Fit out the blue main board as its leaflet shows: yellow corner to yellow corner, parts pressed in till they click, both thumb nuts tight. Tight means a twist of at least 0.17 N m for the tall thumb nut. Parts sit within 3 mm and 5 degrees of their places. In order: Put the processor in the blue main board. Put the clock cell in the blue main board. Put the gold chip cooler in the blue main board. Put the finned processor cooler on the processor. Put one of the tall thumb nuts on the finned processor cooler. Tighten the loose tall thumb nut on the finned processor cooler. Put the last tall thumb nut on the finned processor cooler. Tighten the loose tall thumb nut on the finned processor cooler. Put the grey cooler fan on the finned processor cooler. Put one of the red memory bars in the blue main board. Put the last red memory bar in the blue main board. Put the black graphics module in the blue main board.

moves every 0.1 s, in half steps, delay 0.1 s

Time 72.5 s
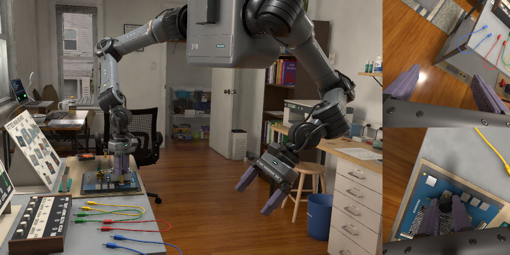C511 R436610586500600500438500421024e413493640 L542589471441580490448472581094e618521541

R500500500500546500500
R500500500500588500500
R498500500500606500500e505504507
R498500500500608500500
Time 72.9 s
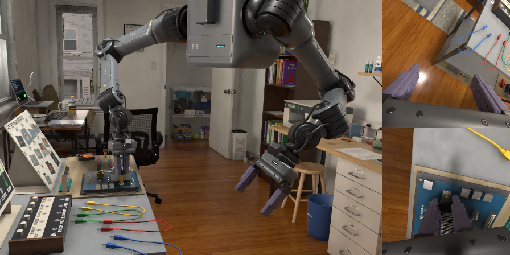C511 R436610586500600500415500447024e414494641 L542589471441580490448472581094e618521541

R498500500500608500500
R498500500500608500500
R498500500500608500500
R498500500500608500500
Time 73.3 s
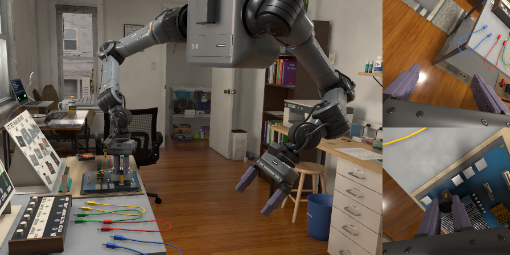C511 R436610586500600500407500537024e416497644 L542589471441580490448472581094e618521541

R498500500500608500500
R498500500500608500500e505504509
R498500502500608500500
R498500502500608500500
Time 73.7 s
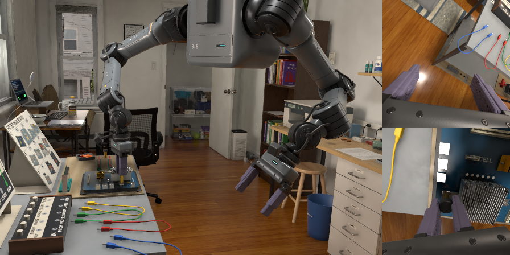C511 R436610586501600500455500589024e417498645 L542589471441580490448472581094e618521541

R500500502500608500500
R500500502500608500500
R500500502500608500500e505504507
R500500502500608500500
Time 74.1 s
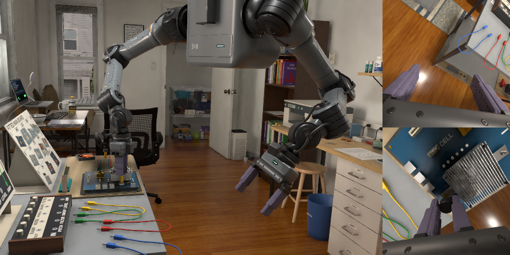C511 R436610586500600500536500593024e419500648 L542589471441580490448472581094e618521541

R500500502500608500500
R500500502500608500500
R500500500500608500500
R500500500500608500500e506506503
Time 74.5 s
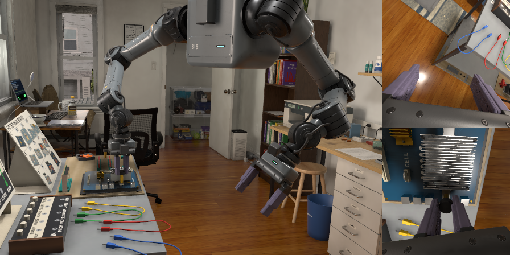C511 R436611586500600500593500536024e421501649 L542589470441580490448472581094e618521541

R500500500500608500500
R500500500500608500500
R500500500500608500500
R500500500500610500500
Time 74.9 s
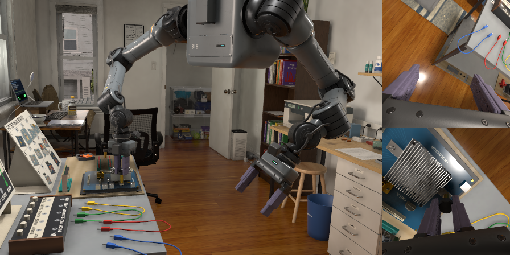C511 R436611586500600500590500456024e423503650 L542589471441580490448472581094e618521541

R500500500500608500500e504506499
R500500500500600500500
R500500500500562500500
R500500500500522500500
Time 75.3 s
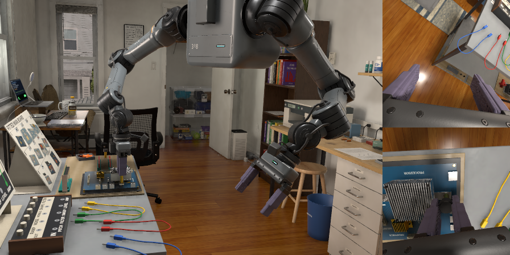C511 R436611586500600500529500404024e424505651 L542589471441580490448472581094e618521541

hold
hold
R500500500500498500510
hold
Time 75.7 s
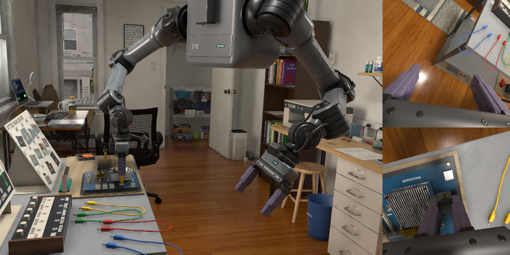C511 R436611586500600500520500402024e425505651 L542589471441580490448472581094e618521541

hold
hold
hold
hold
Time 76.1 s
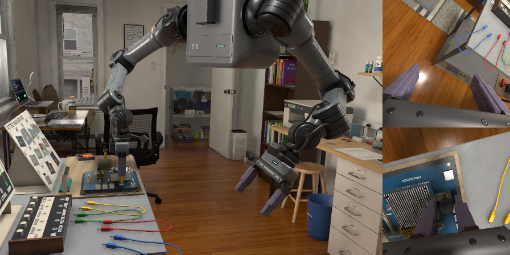C511 R436611586500600500521500402034e425505651 L542589471441580490448472581094e618521541

R500500500500494500500
R500500500500454500500
R500500500500412500500
R500500500500396500500
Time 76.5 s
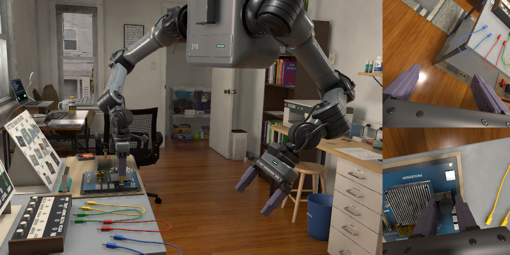C511 R436611586500600500535500406034e424505651 L542589471441580490448472581094e618521541

R500500500500392500500
R500500502500392500500e489488493
R498498500500392500500
R498498500500392500500
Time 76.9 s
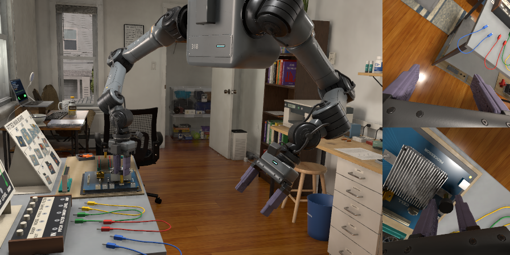C511 R436611586500600500592500461034e423503650 L542589471441580490448472581094e618521541

R500500500500392500500
R500502500500392500500
R500500500500392500500e489488493
R500500500500392500500
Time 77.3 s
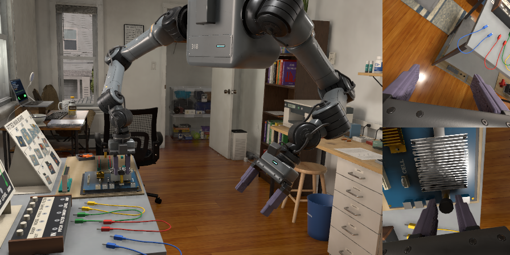C511 R436611586500600500591500542034e421501649 L542589471441580490448472581094e618521541

R498500498500392500500
R500500500500392500500
R500500500498392500500
R500500500500392500500e489490491
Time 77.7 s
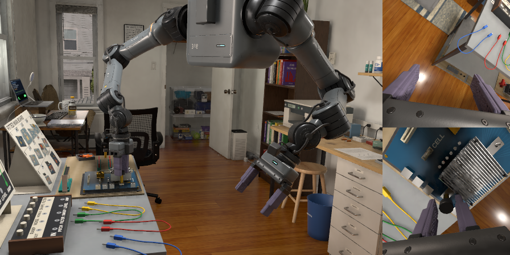C511 R436611586500600500529500596034e419499647 L542589471441580490448472581094e618521541

R500500498500392500500
R499500496500392500500
R500500502500392500500
R500500500500392500500
